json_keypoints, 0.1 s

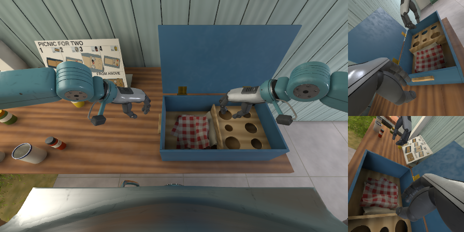R 386 -205 222, 0 0 -100, 58 82 0, 24, tips 15 27 124, 21 67 126, 4 66 125. L 387 126 221, 0 0 -100, -57 82 0, 24, tips 15 -27 124, 22 -67 125, 4 -67 126. Base. Head 0 57. Camera 113 0 628, 54 0 -84, 0 -100 0
{"right": {"points": [386.1, -205.3, 342.2, 373.2, -222.9, 222.2, 398.5, -186.8, 222.2], "thumb": [15.4, 27.4, 124.1], "index": [20.8, 66.5, 125.7], "middle": [4.1, 66.5, 125.4]}, "left": {"points": [386.3, 126.1, 341.5, 374.0, 144.0, 221.4, 399.5, 107.7, 221.6], "thumb": [15.4, -27.3, 124.3], "index": [21.5, -66.8, 125.5], "middle": [4.4, -66.7, 125.5]}, "base": [0.0, 0.0, 0.000], "head": [-0.001, 1.001]}

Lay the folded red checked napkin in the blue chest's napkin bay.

{"right": {"points": [386.4, -205.0, 342.5, 373.4, -222.7, 222.4, 399.0, -186.3, 222.5], "thumb": [15.1, 26.9, 124.5], "middle": [4.5, 67.2, 125.1]}, "left": {"points": [386.2, 111.9, 337.3, 364.7, 135.8, 217.4, 407.3, 88.6, 217.2], "thumb": [15.4, -14.6, 124.3], "index": [21.5, -78.5, 125.5], "middle": [4.4, -78.5, 125.6]}, "base": [0.0, 0.1, 0.000], "head": [-0.003, 0.998]}
